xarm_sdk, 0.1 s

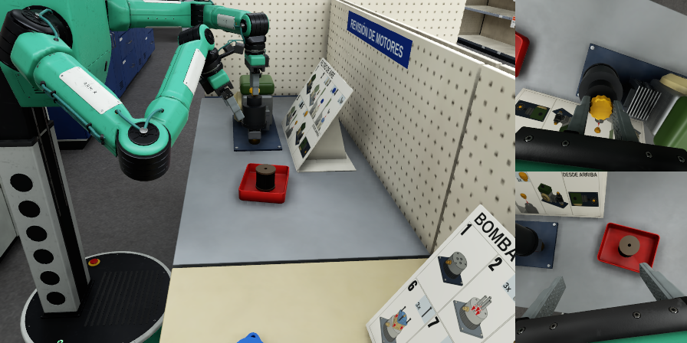R 534 -131 228, 43 12 -89, 25 -97 -1, 110. L 607 119 205, 0 1 -100, -14 99 1, 32. Base. Camera 526 -1236 614, 6 88 -47, 100 -7 1
right.set_servo_cartesian([533.9, -131.1, 228.3, -179.2, -26.8, 13.8])
right.set_gripper_position(850)
left.set_servo_cartesian([607.2, 119.2, 205.0, 179.7, -0.2, -172.1])
left.set_gripper_position(247)
base.move(0.0, 0.0, 0.0)

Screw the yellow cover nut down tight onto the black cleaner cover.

right.set_servo_cartesian([534.1, -131.1, 228.2, -179.2, -26.8, 13.8])
left.set_servo_cartesian([609.0, 119.4, 204.0, 179.7, -0.8, -199.5])
left.set_gripper_position(1)
base.move(0.1, 0.0, 0.0)
